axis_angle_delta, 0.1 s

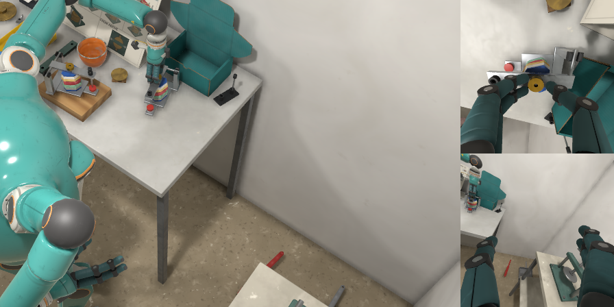R 155 -370 347, 90 42 -9, 40 -76 52, 126, tips 0 -75 146, 12 74 147, -12 74 147. L 457 320 118, 2 -1 -100, 57 82 1, 27, tips 0 22 145, 12 -21 147, -12 -21 147. Base. Camera 143 -971 1629, 25 51 -83, 95 -31 10

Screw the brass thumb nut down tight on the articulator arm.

right position: 0.0 0.0 0.0
left rotation: 0.00 0.00 1.00 6.5; gripper: 2.7; thumb: 0.0 0.0 0.0; index: 0.0 0.0 0.0; middle: 0.0 0.1 0.0
base: 0.0 0.0 0.0
